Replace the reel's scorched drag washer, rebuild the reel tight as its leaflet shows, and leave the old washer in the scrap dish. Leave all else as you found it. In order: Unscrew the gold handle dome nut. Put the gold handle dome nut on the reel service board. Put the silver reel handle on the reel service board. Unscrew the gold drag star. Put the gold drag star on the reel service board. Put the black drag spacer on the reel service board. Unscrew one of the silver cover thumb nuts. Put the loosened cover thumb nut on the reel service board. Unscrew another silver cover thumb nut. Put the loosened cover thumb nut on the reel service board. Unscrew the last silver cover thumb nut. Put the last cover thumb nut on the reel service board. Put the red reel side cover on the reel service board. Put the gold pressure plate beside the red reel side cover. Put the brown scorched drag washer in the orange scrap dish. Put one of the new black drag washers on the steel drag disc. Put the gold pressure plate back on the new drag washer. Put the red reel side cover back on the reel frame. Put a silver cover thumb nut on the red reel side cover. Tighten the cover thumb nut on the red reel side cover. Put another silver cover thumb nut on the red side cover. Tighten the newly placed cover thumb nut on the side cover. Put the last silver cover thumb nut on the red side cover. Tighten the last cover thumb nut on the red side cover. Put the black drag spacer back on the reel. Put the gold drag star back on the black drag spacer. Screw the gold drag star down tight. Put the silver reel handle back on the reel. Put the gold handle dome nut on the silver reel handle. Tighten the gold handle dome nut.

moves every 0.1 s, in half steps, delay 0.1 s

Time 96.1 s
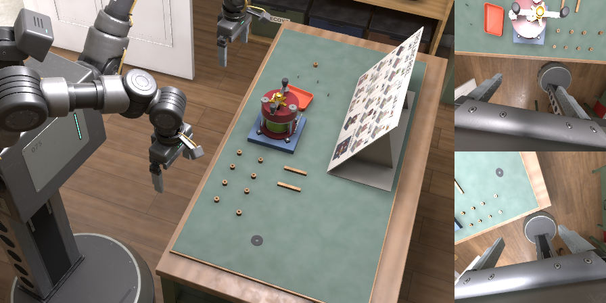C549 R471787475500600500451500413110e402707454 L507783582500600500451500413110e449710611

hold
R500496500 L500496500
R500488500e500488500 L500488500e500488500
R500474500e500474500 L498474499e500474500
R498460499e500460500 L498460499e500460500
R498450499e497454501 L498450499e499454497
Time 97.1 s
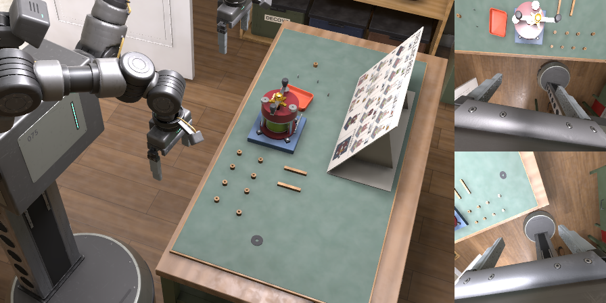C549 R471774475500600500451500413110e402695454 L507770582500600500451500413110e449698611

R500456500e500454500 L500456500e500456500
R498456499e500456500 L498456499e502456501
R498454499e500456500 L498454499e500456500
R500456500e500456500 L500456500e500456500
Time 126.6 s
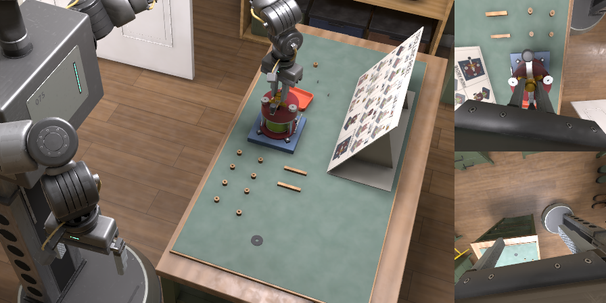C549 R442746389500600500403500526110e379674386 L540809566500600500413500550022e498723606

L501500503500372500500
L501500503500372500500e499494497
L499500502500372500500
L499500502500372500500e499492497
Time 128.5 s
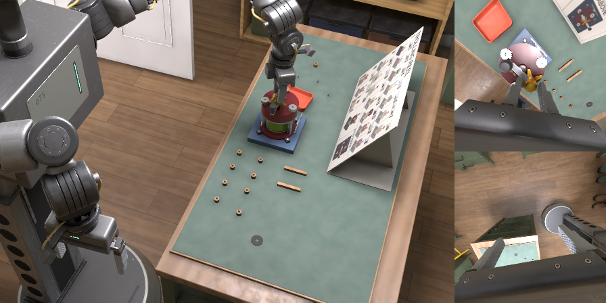C549 R442746389500600500403500526110e379674386 L541809566500600500522500403033e498724606

L500500500500614500500e499482493
L500498500500616500500
L500498500500616500500
L497500501500614500500
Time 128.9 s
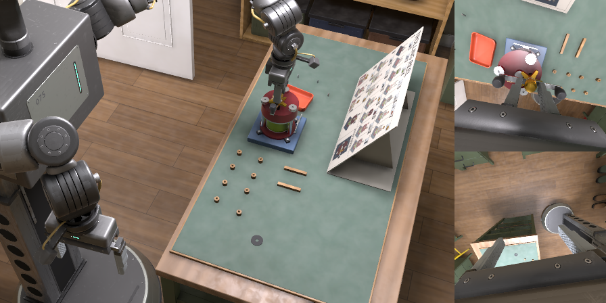C549 R442746389500600500404500526110e379674386 L541809566500600500456500410033e498721605

L500500500500616500500e496480494
L500500500500616500500
L500500500500616500500e499494497
L500498500500616500500
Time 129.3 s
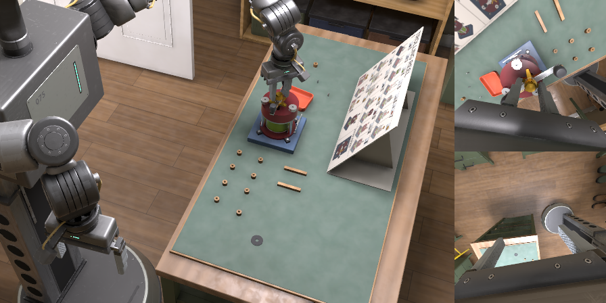C549 R442746389500600500403500526110e379674386 L541810566500600500405500468033e497718603

L500500500500614500500e500506504
L500500500500614500500
L499502502500616500500e500506504
L500498500500616500500
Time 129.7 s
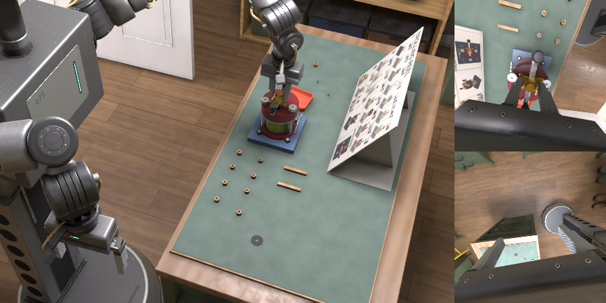C549 R442746389500600500403500526110e379674386 L541810566500600500416500554033e498719604

L500498500500616500500
L500498500500616500500e499500502
L498500499500614500500
L500502500500608500480
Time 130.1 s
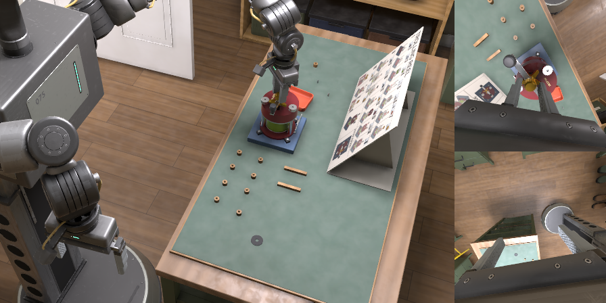C549 R442746389500600500403500526110e379674386 L541809566500600500471500596033e498718603

L500500500500572500500
hold
hold
hold
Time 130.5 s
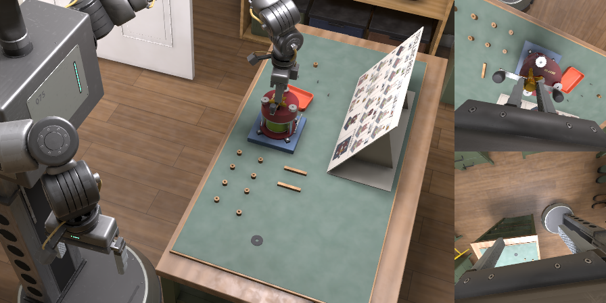C549 R442746389500600500403500526110e379674386 L541809566500600500521500598023e497717603

hold
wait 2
L500498500500456500500
L500494500500412500500
L500494500498388499500
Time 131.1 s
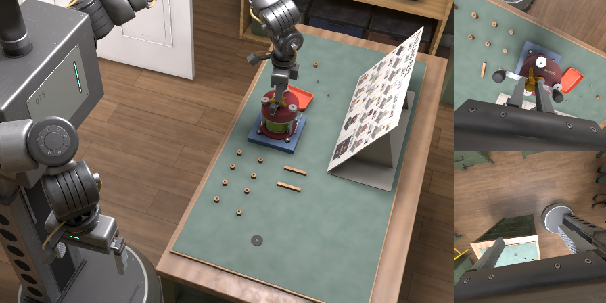C549 R442746389500600500403500526110e379674386 L541809566500600500512500599022e498718603

L500494500500386500500
L500494500500384500500e500508504
L500494500500386500500
L500494500501386498500
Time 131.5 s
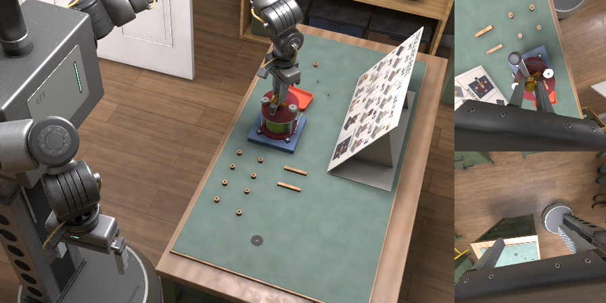C549 R442746389500600500403500526110e379674386 L541809566500600500438500579022e498722605

L500494500501384498500e499500502
L500494500500384500500
L500494500500384500500e500498500
L500494500500384500500e498492499
